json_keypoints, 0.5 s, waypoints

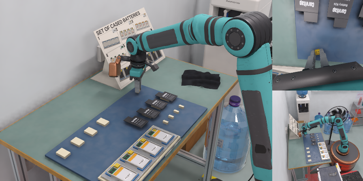R 764 -226 34, 0 0 -100, -30 95 0, 15. Camera 34 904 863, 47 -71 -53, -84 -55 0
{"arm": {"points": [764.5, -225.8, 153.9, 769.3, -242.5, 33.8, 758.6, -208.9, 33.9]}}

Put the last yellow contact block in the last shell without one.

{"arm": {"points": [714.5, -177.7, 191.5, 717.4, -193.1, 71.5, 710.3, -161.6, 71.6]}}
